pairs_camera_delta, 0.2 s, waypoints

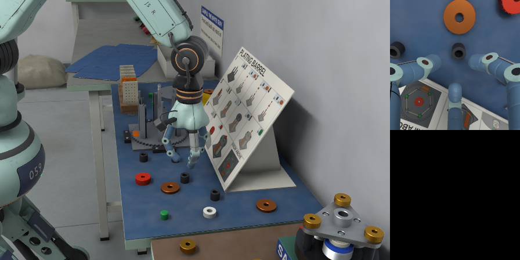R -17 67 1004, -3 91 42, -29 -41 86, 38, tips 0 -27 146, 23 13 147, -23 13 147. Base. Camera 556, 3 -90 -43

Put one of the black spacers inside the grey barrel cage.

position x=+3 y=+12 z=+10 rotation rx=-0.1 ry=-0.8 rz=-0.6 thumb thumb_x=+0 thumb_y=+0 thumb_z=+0 index index_x=+0 index_y=+0 index_z=+0 middle middle_x=+0 middle_y=+0 middle_z=+0 | base forward=+0 left=+0 turn_left=+0.0
